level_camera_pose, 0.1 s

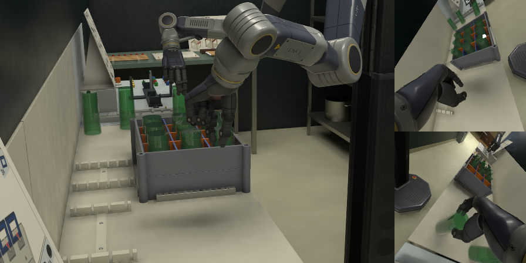R -70 347 1742, 0 100 0, 17 0 -99, 42, tips 15 18 124, 24 74 125, 6 76 125, -10 40 60, -21 40 54. L 28 283 946, 0 100 0, 57 0 -82, 5, tips 15 -32 124, 16 -61 125, 6 -43 74, -10 -40 66, -21 -39 60. Base. Camera 475, -1 27 96, 100 3 0
R483587685500600500517500401042t500500500i500500500m500500500r500500500l500500500 L507571486500600500557500418005t500500500i500500500m500500500r500500500l500500500 B500500500

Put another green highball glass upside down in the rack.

R483585686500600500517500401027t501520496i499489498m500491498r500500499l500501498 Li499501500
